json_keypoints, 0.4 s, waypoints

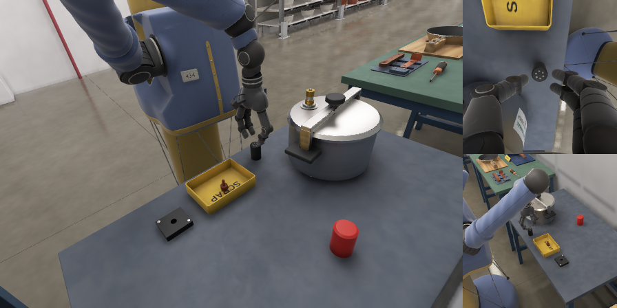R 502 4 856, -1 0 -100, -100 -7 1, 42, tips 0 -33 176, 15 32 178, -15 32 178. Base. Camera 1106 -405 1322, -72 37 -59, 52 85 -10
{"arm": {"points": [502.8, 4.5, 976.2, 532.8, 6.3, 856.0, 470.9, 2.2, 856.4], "thumb": [0.0, -32.9, 176.1], "index": [15.2, 31.6, 177.6], "middle": [-15.2, 31.6, 178.0]}, "base": [0.0, 0.0, 0.000]}

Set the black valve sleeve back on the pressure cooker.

{"arm": {"points": [504.9, 3.4, 930.7, 534.9, 5.1, 810.5, 473.1, 1.0, 811.0], "thumb": [0.0, -33.4, 176.1], "index": [15.2, 31.5, 177.7], "middle": [-15.2, 31.7, 178.0]}}
